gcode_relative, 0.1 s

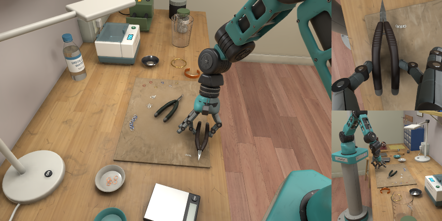R 407 -63 51, -19 36 -91, 88 47 0, 36, tips 0 -28 121, 19 71 120, 0 23 122, -19 71 120. Camera 211 372 612, 44 -55 -71, -77 -64 2

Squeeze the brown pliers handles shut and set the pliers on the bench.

G91 G1 X0.0 Y0.0 Z1.0 A0.0 B0.0 C0.0 S21.0
